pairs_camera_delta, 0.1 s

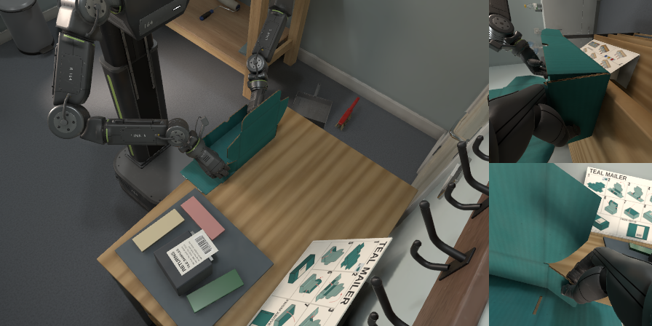R -61 14 1199, 37 28 89, 61 65 -46, 0, tips 12 35 104, 16 46 106, 4 45 105, -10 42 102, -23 40 91. L 71 -139 1323, 53 80 28, 63 -59 50, 4, tips 11 -30 103, 17 -46 104, 3 -47 103, -10 -48 103, -23 -47 92. Base. Camera 1868, 7 -56 -83

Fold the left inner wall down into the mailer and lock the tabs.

R: position x=+1 y=+0 z=+2 rotation rx=+0.2 ry=-0.2 rz=-0.1 thumb thumb_x=+2 thumb_y=+18 thumb_z=-8 index index_x=+1 index_y=-13 index_z=-6 middle middle_x=+0 middle_y=-3 middle_z=-1 ring ring_x=+0 ring_y=-1 ring_z=+0 | L: position x=+0 y=+4 z=+8 rotation rx=-4.0 ry=-3.3 rz=+1.9 grip=-4 thumb thumb_x=+6 thumb_y=-19 thumb_z=-7 index index_x=+0 index_y=+3 index_z=-1 middle middle_x=+1 middle_y=+6 middle_z=-3 ring ring_x=+1 ring_y=+6 ring_z=-3 little little_x=+0 little_y=+1 little_z=+0 | base forward=+0 left=+0 turn_left=+0.0
